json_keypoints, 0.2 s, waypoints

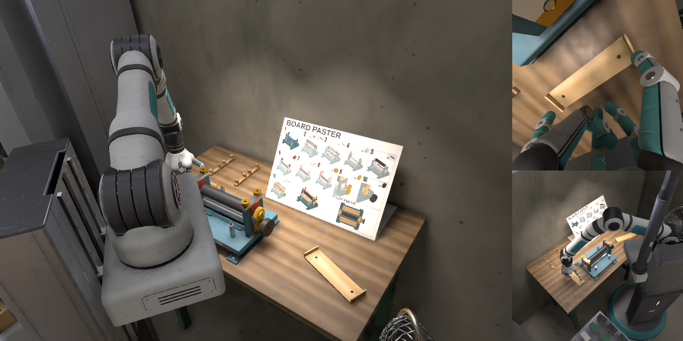R 138 601 70, 0 -1 -100, -58 82 -1, 27, tips 0 28 100, 82 -27 147, 11 15 147, -11 15 146, -82 -27 147. Base. Camera 139 -543 841, 19 81 -56, 95 -29 -9
{"arm": {"points": [137.7, 601.6, 190.4, 151.8, 581.5, 70.6, 124.3, 620.2, 70.3], "thumb": [0.0, 27.9, 100.2], "index": [81.8, -26.7, 147.0], "middle": [11.2, 15.1, 146.7], "ring": [-10.8, 15.0, 146.4], "little": [-81.7, -26.7, 146.6]}, "base": [0.0, 0.0, 0.000]}

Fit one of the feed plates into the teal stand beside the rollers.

{"arm": {"points": [138.3, 600.1, 184.5, 152.3, 580.5, 64.6, 125.1, 618.9, 64.4], "thumb": [0.0, 27.5, 99.8], "index": [81.5, -26.5, 147.3], "middle": [10.9, 15.2, 147.1], "ring": [-10.4, 14.3, 146.9], "little": [-81.3, -27.0, 146.3]}}
